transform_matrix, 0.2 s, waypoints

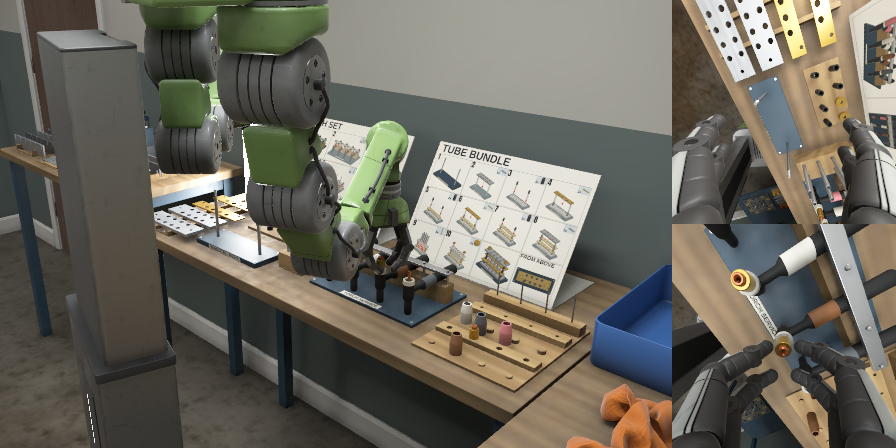R 431 84 955, 0 0 -100, 98 -20 0, 23, tips 19 -19 147, 18 19 147, -18 15 145, -18 -15 145. L 301 588 1069, 0 0 -100, 100 -9 0, 126, tips 18 74 147, 18 -74 147, -18 -74 147, -18 74 147. Base. Camera -263 -995 1529, 44 82 -35, 88 -48 0
right matrix: 0.196 0.981 0.001 0.431 0.981 -0.196 0.001 0.084 0.001 0.001 -1.000 0.955; gripper: 0.023; thumb: 0.019 -0.019 0.147; index: 0.018 0.019 0.147; middle: -0.018 0.015 0.145; ring: -0.018 -0.015 0.145
left matrix: 0.090 0.996 -0.001 0.301 0.996 -0.090 0.001 0.588 0.001 -0.001 -1.000 1.069; gripper: 0.126; thumb: 0.018 0.074 0.147; index: 0.018 -0.074 0.147; middle: -0.018 -0.074 0.147; ring: -0.018 0.074 0.147
base: 0.000 0.000 0.000

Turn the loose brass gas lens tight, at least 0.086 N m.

right matrix: 0.075 0.997 0.000 0.433 0.997 -0.075 0.000 0.084 0.000 0.000 -1.000 0.955; thumb: 0.019 -0.018 0.147; index: 0.018 0.020 0.147; middle: -0.018 0.019 0.146; ring: -0.018 -0.019 0.146
left matrix: 0.090 0.996 -0.001 0.302 0.996 -0.090 0.001 0.588 0.001 -0.001 -1.000 1.068
